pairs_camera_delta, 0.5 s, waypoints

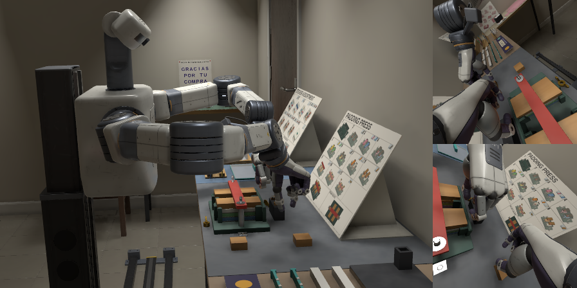R 181 153 1357, 3 98 21, 73 -17 66, 15, tips 15 26 124, 15 68 126, 6 44 75, -10 40 66, -22 39 60. L 123 121 1478, 2 98 21, -10 -20 97, 17, tips 17 -24 107, 17 -70 107, 6 -43 74, -10 -40 66, -21 -39 59. Base. Camera 1328, -3 -98 -21

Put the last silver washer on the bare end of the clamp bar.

R: position x=-4 y=-13 z=+61 rotation rx=-0.3 ry=+0.2 rz=+0.0 grip=-1 thumb thumb_x=+0 thumb_y=+0 thumb_z=+0 index index_x=+0 index_y=+0 index_z=+0 middle middle_x=+0 middle_y=+0 middle_z=+0 ring ring_x=+0 ring_y=+0 ring_z=-1 little little_x=+0 little_y=+0 little_z=+0 | L: position x=+40 y=-1 z=+52 rotation rx=+0.6 ry=+21.7 rz=+4.3 grip=+1 thumb thumb_x=-1 thumb_y=+1 thumb_z=+1 index index_x=+0 index_y=-1 index_z=+1 middle middle_x=+0 middle_y=+0 middle_z=+0 ring ring_x=+0 ring_y=+0 ring_z=+0 little little_x=+0 little_y=+0 little_z=+0 | base forward=+0 left=+0 turn_left=+0.0
